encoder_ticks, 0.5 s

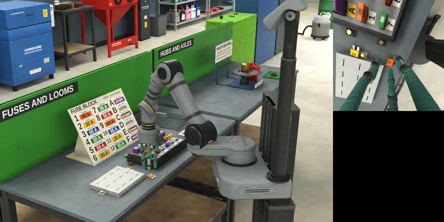R joints 4 43 31 122 -8 32 -173, 426 -244 867, 0 0 -100, -89 -45 0, 45. Torso joints 748. Base. Camera 426 1730 1875, -4 -94 -35, -100 4 0
2098,2542,2398,3440,1955,2407,83,45,748,0,0,2048

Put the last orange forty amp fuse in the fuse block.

2088,2538,2428,3421,1952,2398,114,45,748,0,0,2048
